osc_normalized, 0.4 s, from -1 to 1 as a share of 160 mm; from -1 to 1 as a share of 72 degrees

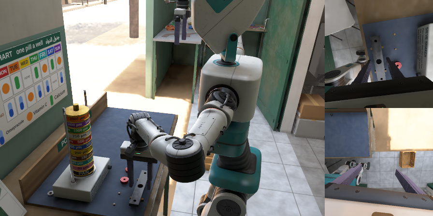R 373 -414 1279, 0 0 -100, 0 -100 0, 128. L 284 339 902, 0 0 -100, 99 16 0, 56. Base. Camera -41 1078 1596, 29 -86 -43, -94 -33 3

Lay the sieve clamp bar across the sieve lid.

[0.000, 0.000, 0.000, 0.000, 0.000, 0.000, -1.00, 0.001, 0.003, -0.031, 0.000, 0.000, 0.000, 0.75, 0.000, 0.000, 0.000]
